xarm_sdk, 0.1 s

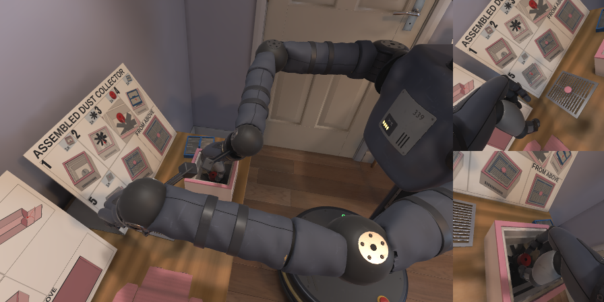R 577 -46 797, -1 1 -100, 59 -81 -1, 12, tips 16 28 124, 16 67 125, 7 44 64, -9 41 57, -22 41 52. L 752 149 868, 0 0 -100, -70 71 0, 23, tips 15 -21 124, 15 -73 125, 7 -44 74, -10 -40 66, -22 -39 59. Camera 601 462 1383, -8 -71 -69, -100 8 3
right.set_servo_cartesian([576.8, -46.0, 796.6, -179.5, 0.2, 36.4])
right.set_gripper_position(107)
right.move_thumb(15.7, 28.3, 123.9)
right.move_index(16.2, 66.9, 125.1)
right.move_middle(6.7, 43.8, 63.7)
right.move_ring(-9.5, 41.1, 57.2)
right.move_little(-21.9, 41.3, 51.7)
left.set_servo_cartesian([751.6, 149.1, 868.2, -180.0, -0.2, -135.3])
left.set_gripper_position(200)
left.move_thumb(14.8, -20.7, 124.3)
left.move_index(15.4, -72.6, 125.4)
left.move_middle(6.6, -43.9, 73.8)
left.move_ring(-10.1, -39.9, 66.4)
left.move_little(-21.7, -39.3, 59.3)

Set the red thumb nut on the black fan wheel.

right.set_servo_cartesian([576.9, -46.1, 796.4, -179.5, 0.2, 63.4])
right.set_gripper_position(138)
right.move_thumb(14.7, 25.3, 123.9)
right.move_index(16.2, 69.9, 125.1)
right.move_middle(6.7, 43.8, 64.0)
right.move_ring(-9.6, 41.2, 57.7)
right.move_little(-21.7, 41.3, 52.2)
left.set_servo_cartesian([751.6, 148.7, 867.4, -180.0, -0.2, -135.3])
left.set_gripper_position(199)
left.move_thumb(14.8, -20.9, 124.3)
left.move_index(15.4, -71.7, 125.4)
left.move_middle(6.6, -44.0, 73.9)
left.move_ring(-10.2, -39.8, 66.4)
left.move_little(-21.2, -39.4, 59.0)
